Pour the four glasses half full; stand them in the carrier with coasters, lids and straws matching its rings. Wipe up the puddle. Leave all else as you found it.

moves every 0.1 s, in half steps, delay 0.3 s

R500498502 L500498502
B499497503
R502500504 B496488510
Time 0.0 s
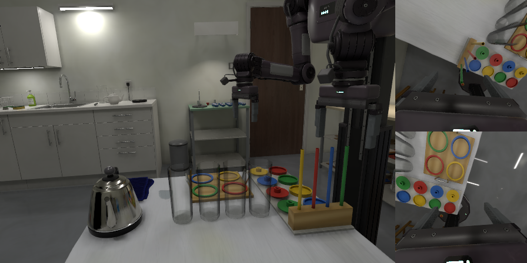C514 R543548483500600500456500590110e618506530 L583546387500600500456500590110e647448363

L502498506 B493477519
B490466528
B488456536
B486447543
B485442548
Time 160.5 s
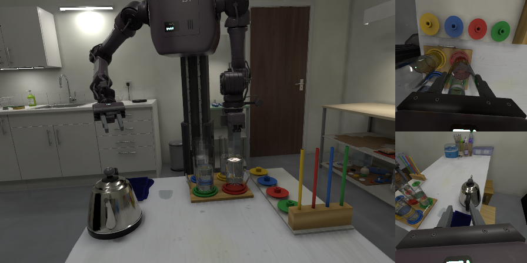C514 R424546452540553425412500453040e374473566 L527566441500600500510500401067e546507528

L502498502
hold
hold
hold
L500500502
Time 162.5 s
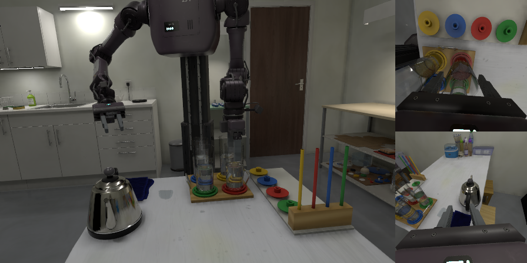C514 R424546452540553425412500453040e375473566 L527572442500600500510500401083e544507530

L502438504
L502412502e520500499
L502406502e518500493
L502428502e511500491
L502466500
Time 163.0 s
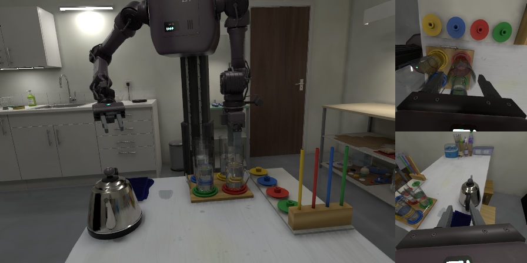C514 R424546452540553425412500453040e375473566 L527563442500600500510500401083e546506530

hold
L502500502
hold
B497503498
B487510494
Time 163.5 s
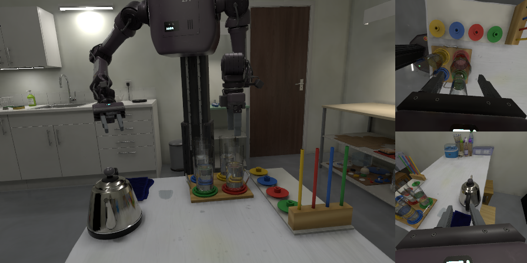C514 R424546452540553425412500453040e375473566 L527551442500600500510500401083e549506529

B474520488
B465528484
B461531483
B463529484
B471523487
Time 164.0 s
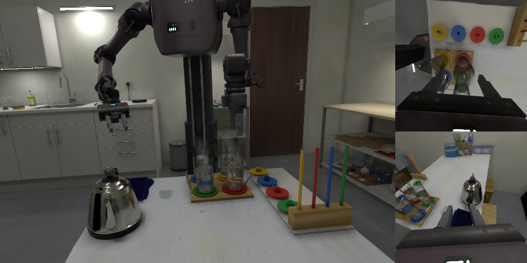C514 R428547458538553424410501456040e380473573 L531551447500600500508500400083e554506533

B483513492
hold
hold
hold
hold
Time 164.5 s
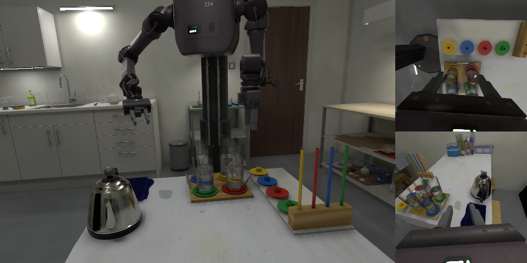C514 R442546476534553422408499460040e399473593 L544551459499600500503500400083e570506543

hold
hold
hold
hold
hold
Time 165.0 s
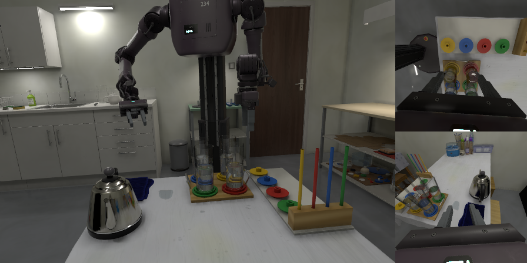C514 R440546474534553422408500460040e399473592 L542551458500600500503500400083e570506543

hold
L520498465500516500460
L537498425500532500460
L542500409500538500460
L542500407500538500460
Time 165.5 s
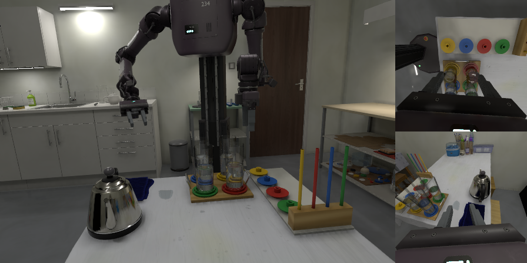C514 R440546474534553422408500460040e399473592 L542551457500600500501500400083e570506543

L542500409498536500473
L542504413498536500500
L542514415498538500500
L540526415498536500500
L535546425500530498500
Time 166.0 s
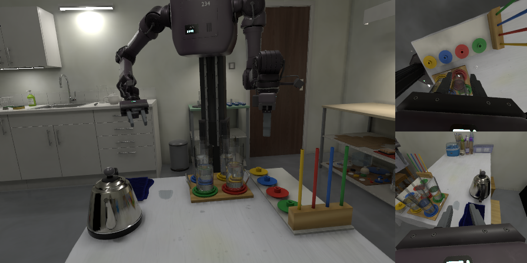C514 R440546474534553422408500460040e399473592 L553552431500600500466500406038e561509523

L530562440500524498500
L521572458498518500500
L514580473498512500500
L509586487
L506586496498502500500
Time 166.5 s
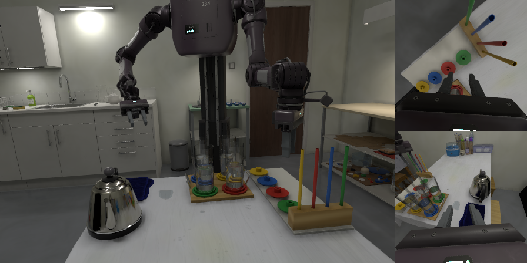C514 R440546474534553422408500460040e399473592 L562564411500600501440501420038e561505502

L504586502
L502580502
L500550502
L502516502
hold
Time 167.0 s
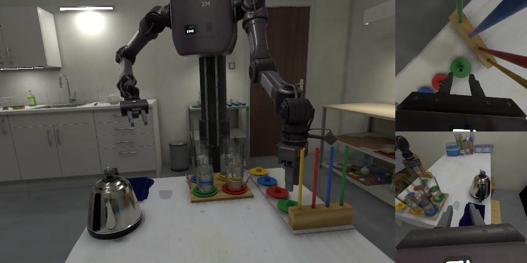C514 R440546474534553422408500460040e399473593 L563587408500600501437500422038e563501493

hold
hold
hold
hold
L498512504
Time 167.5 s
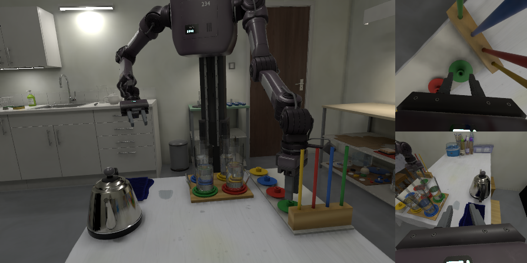C514 R440546474534553422408500460040e399473593 L563592408500600500437500422038e563499490

L498526506
L500532506
L500530502500500500462
L500520502
L502506502
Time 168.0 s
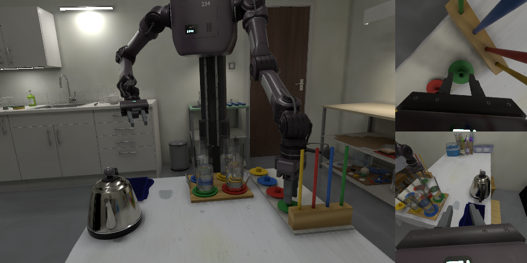C514 R440546474534553422408500460040e399473593 L563595408500600500437500422038e563498489

hold
L500498504
hold
hold
hold
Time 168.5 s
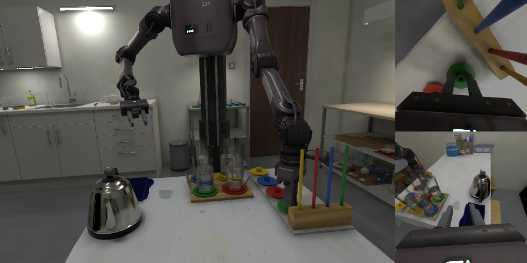C514 R440546474534553422408500460040e399473593 L563600408500600500437500422022e563496485

hold
hold
hold
L500498504
hold
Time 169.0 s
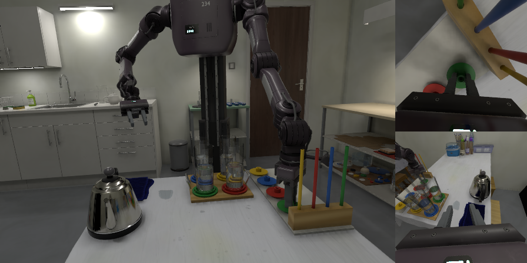C514 R440546474534553422408500460040e399473593 L563600408500600500437500422020e563496485

hold
hold
L500462502
L500424502
L500404506
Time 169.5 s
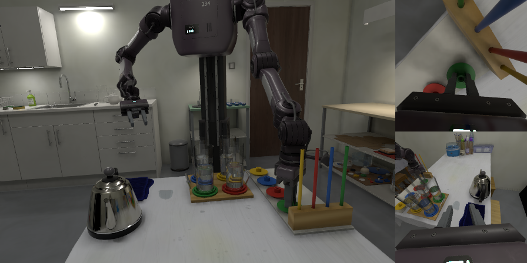C514 R440546474534553422408500460040e399473593 L563600408500600500437500422020e563496485

L500396506
L496392504
L490392505
L475398512
L455406519
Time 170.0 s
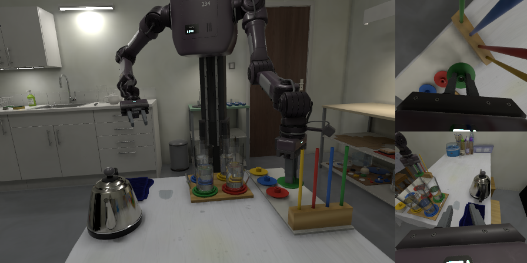C514 R440546474534553422408500460040e399473593 L563577409500600500437500422020e562502497

L436422529
L420444538500500500500
L409468542
L403484543
L403496543
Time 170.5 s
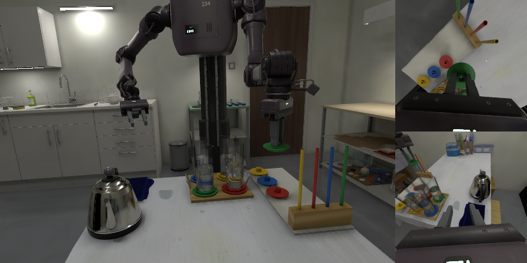C514 R440546474534553422408500460040e399473592 L551553414500600500437500422020e559505503

L405502543
L403502543
L403500543
L428500535
L467500516
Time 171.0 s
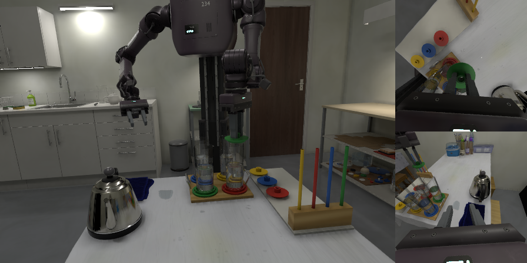C514 R440546474534553422408500460040e399473592 L524550426500600500437500422020e556507510

hold
L504500500
hold
hold
hold
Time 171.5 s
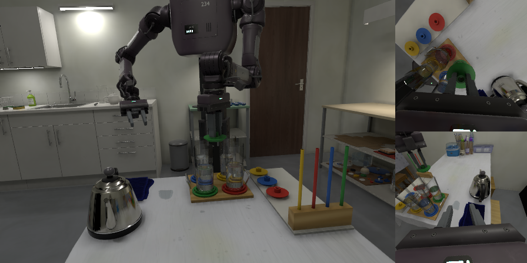C514 R440546474534553422408500460040e399473592 L511551431500600500437500422020e554507511

hold
hold
hold
L506498500
hold
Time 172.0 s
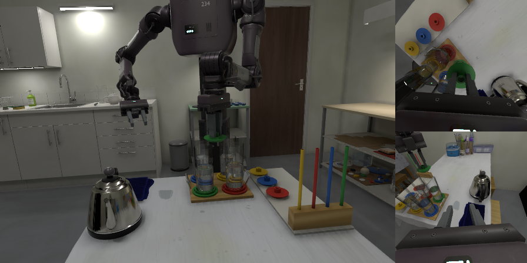C514 R440546474534553422408500460040e399473592 L511551431500600500437500422020e554507511

hold
hold
L476506524
L453514543
L457520541
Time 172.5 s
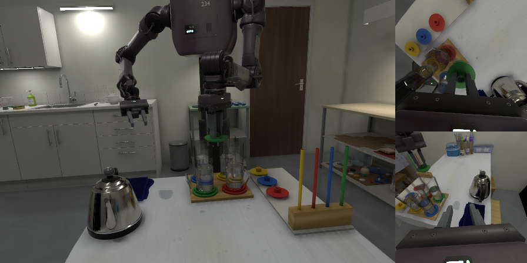C514 R440546474534553422408500460040e399473592 L511551431500600500437500422020e554507511

L472524528
L485526515
L496526506
L502524502
L502518500
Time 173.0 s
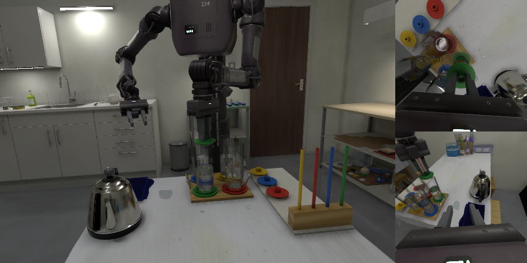C514 R440546475534553422408500460040e399473593 L502556439500600500437500422020e554507513

L502510502
hold
hold
hold
L502506502500500500518
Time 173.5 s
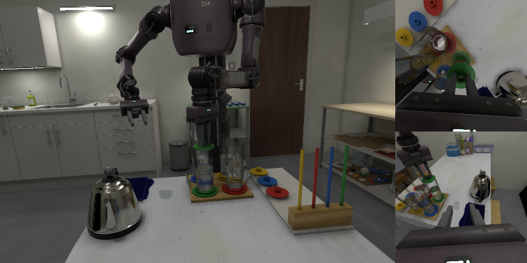C514 R440546475534553422408500460040e399473592 L502560439500600500437500422020e553507514

hold
hold
hold
hold
L504502502
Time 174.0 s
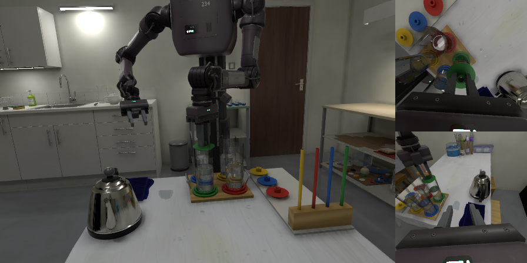C514 R440546474534553422408500460040e399473592 L502560439500600500437500422021e553507514

L510480503
L519438507500498500500
L543428511500494500500
L578460521500490500500
L604488527500488500500
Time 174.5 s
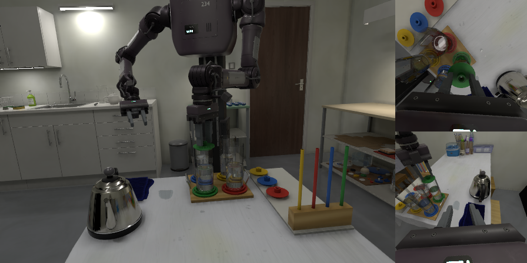C514 R440546474534553422408500460040e399473592 L503557439500600500437500422038e553507514

L610498528500486500500
L608502529500486500500
L606504527500486500500
L604514527500486500500
L602530527500486498500
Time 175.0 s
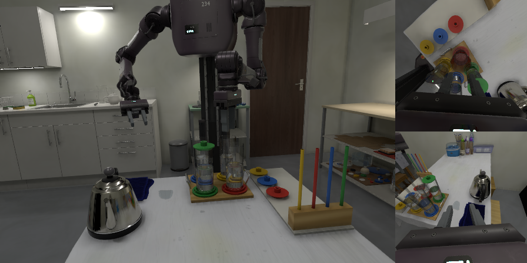C514 R440546474534553422408500460040e399473592 L526549445500600500446500416038e563509524

L590546522500488498500
L569560517500492500500
L549572513500494500500
L533580510500496498500
L521584507
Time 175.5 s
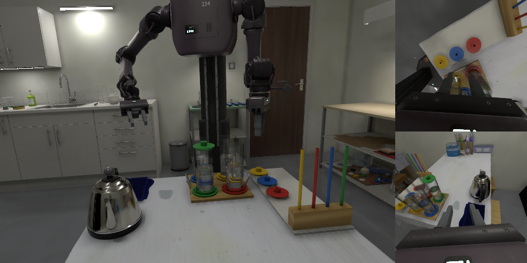C514 R440546474534553422408500460040e399473592 L550556451500600500456500410038e566507540

L512586503500498500500
L504586502
L502584500
L502564500
L500530500
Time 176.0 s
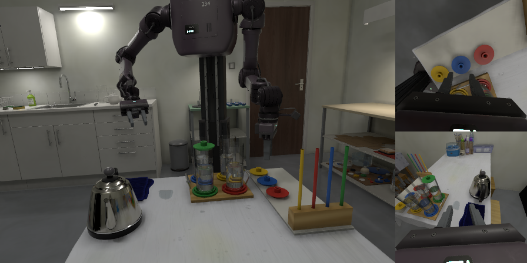C514 R440546474534553422408500460040e399473592 L559578453500600500459500409038e560507542

L500508502
L502500502
hold
hold
hold
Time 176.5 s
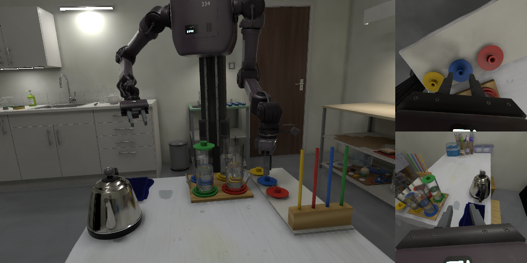C514 R440546474534553422408500460040e399473592 L559592453500600500459500409038e558508538

L502512502
L502526504e506502494
L500532504
L502532502500500500462
L502522502
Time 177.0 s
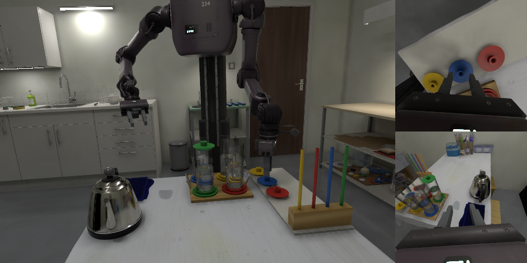C514 R440546474534553422408500460040e399473592 L559594453500600500459500409038e558508538

L502510502
hold
hold
hold
hold
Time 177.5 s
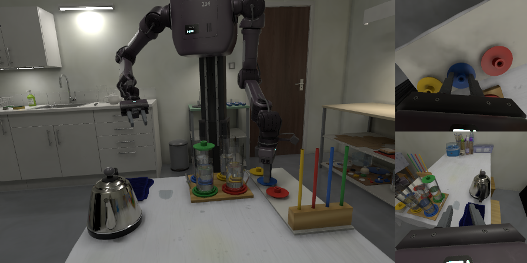C514 R440546474534553422408500460040e399473592 L559600453500600500459500409027e558508536

hold
hold
hold
hold
L500500502
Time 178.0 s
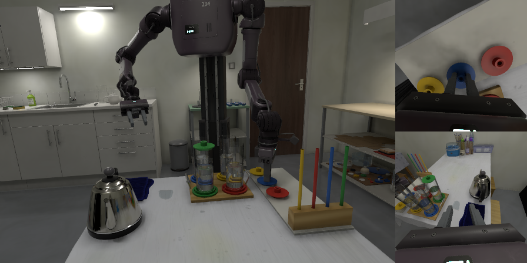C514 R440546474534553422408500460040e399473592 L559600453500600500459500409021e558508536

hold
hold
hold
L502454502
L500410502
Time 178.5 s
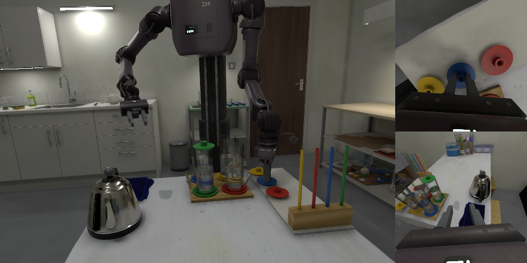C514 R440546474534553422408500460040e399473592 L559600453500600500459500409021e558508536

L500394502
L500394502
L496396502500502500500
L486398501500504500500
L470404502502510500500
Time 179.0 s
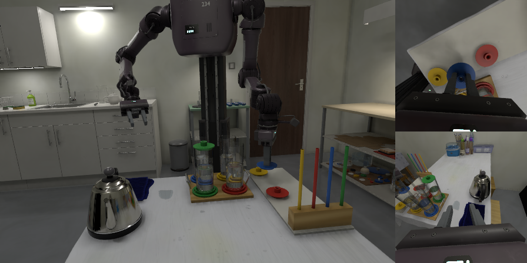C514 R440546474534553422408500460040e399473592 L558581453500600500459500409021e559507541

L452412503502514500500
L430432503500520500500
L414452502500526502500
L404472503500528502500
L400486503500528500500
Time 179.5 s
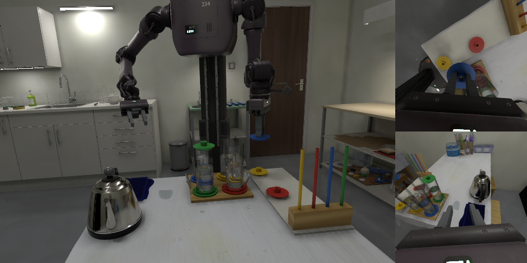C514 R440546474534553422408500460040e399473592 L550555454501600500452500413021e566507542

L398496503500530500500
L398500503500530502500
L400502505500530502500
L406502505500528502500
L442500502500516502500
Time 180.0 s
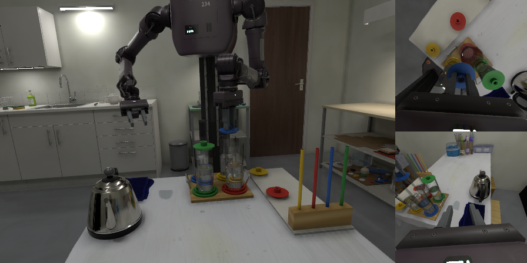C514 R440546474534553422408500460040e399473592 L522550454501600500429501429021e568508532

L482498501
hold
hold
hold
hold
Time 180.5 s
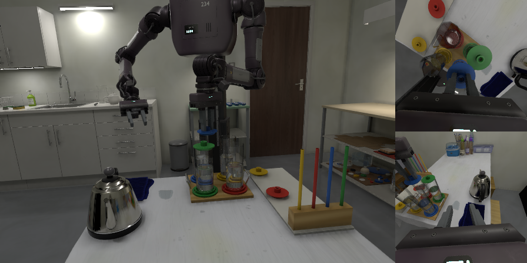C514 R440546474534553422408500460040e399473592 L505551455500600500419500441021e562509525

hold
L482506529
L466514555
L468520552
L478524536
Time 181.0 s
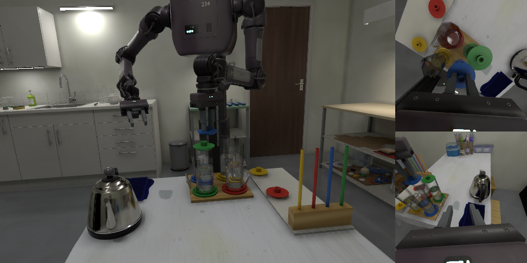C514 R440546474534553422408500460040e399473592 L506551455500600500419500441021e562509525

L489526519
L498526506
L502522502
L502518500
L502510502
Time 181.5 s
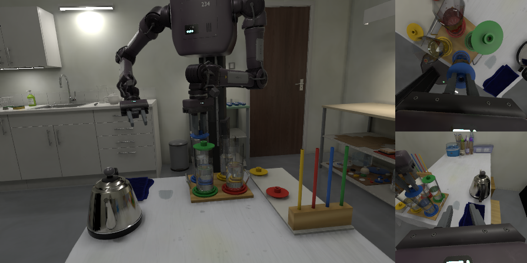C514 R440546474534553422408500460040e399473592 L498557466500600500419500441021e564509527

hold
hold
hold
L502506502500500500517
hold
